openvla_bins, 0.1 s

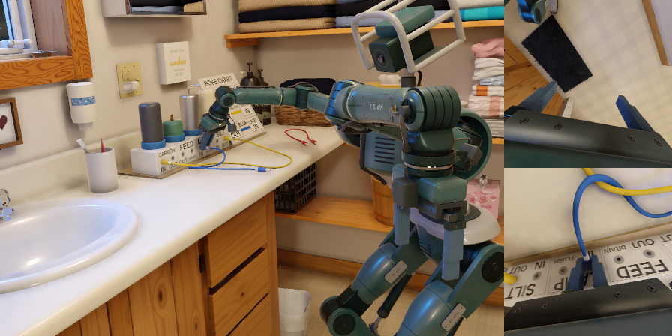R -172 -81 1791, -39 79 48, -50 26 -83, 14. L 250 122 716, 5 96 26, 25 24 -94, 110. Base. Camera 442, -5 -96 -26

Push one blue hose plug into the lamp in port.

128 128 128 128 128 128 75 128 128 128 128 128 128 255 128 128 128
